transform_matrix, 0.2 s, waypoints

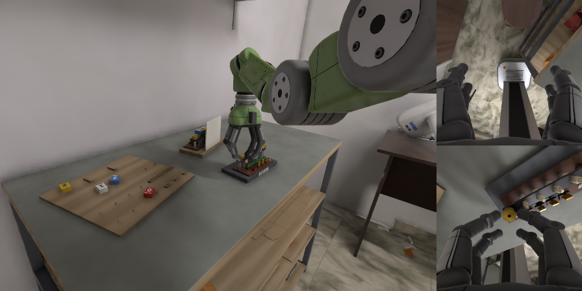R 202 -534 77, -6 10 -99, -86 -51 0, 24, tips 18 -20 146, 18 20 147, -18 20 147, -18 -20 146. L 452 79 190, 0 0 -100, 0 -100 0, 126, tips 18 74 147, 18 -74 147, -18 -74 147, -18 74 147. Base. Camera 190 102 357, 13 -92 -37, -99 -16 6
right matrix: 0.502 -0.863 -0.060 0.202 -0.857 -0.505 0.104 -0.534 -0.120 -0.001 -0.993 0.077; gripper: 0.024; thumb: 0.018 -0.020 0.146; index: 0.018 0.020 0.147; middle: -0.018 0.020 0.147; ring: -0.018 -0.020 0.146
left matrix: 1.000 0.001 -0.002 0.452 0.001 -1.000 0.001 0.079 -0.001 -0.001 -1.000 0.190; gripper: 0.126; thumb: 0.018 0.074 0.147; index: 0.018 -0.074 0.147; middle: -0.018 -0.074 0.147; ring: -0.018 0.074 0.147
base: 0.000 0.000 0.000

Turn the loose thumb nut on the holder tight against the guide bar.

right matrix: 0.501 -0.863 -0.060 0.202 -0.857 -0.505 0.104 -0.534 -0.120 -0.001 -0.993 0.077; gripper: 0.023; thumb: 0.018 -0.019 0.146; index: 0.018 0.018 0.146; middle: -0.018 0.019 0.146; ring: -0.018 -0.019 0.146
left matrix: 1.000 0.000 -0.001 0.452 0.000 -1.000 0.000 0.078 -0.001 0.000 -1.000 0.190
